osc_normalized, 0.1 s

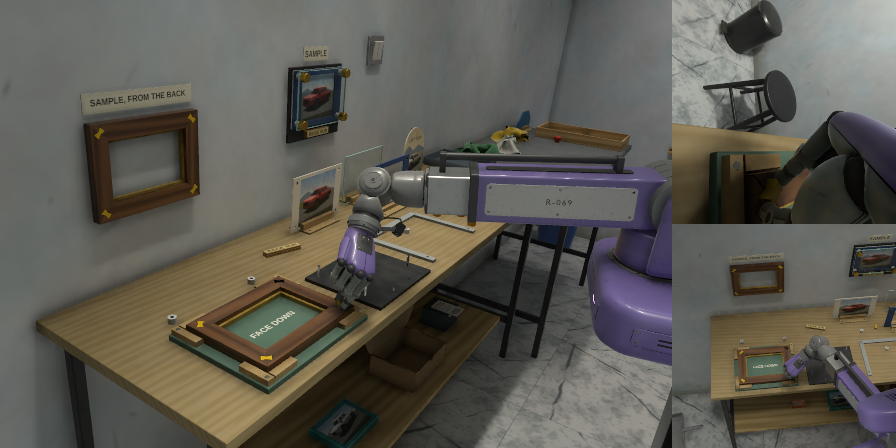R 592 211 47, 38 19 -90, -49 87 -3, 2, tips 15 31 122, 16 64 122, 7 32 73, -8 29 67, -17 31 58. Base. Camera 309 1113 578, 30 -88 -37, -94 -35 6

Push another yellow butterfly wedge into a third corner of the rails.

[-0.003, 0.000, 0.002, 0.000, 0.000, 0.000, 0.93, -0.002, -0.007, 0.000, -0.001, 0.009, 0.001, 0.000, 0.000, 0.000, 0.000, 0.000, 0.000, -0.006, 0.000, 0.006, 0.000, 0.000, 0.000]
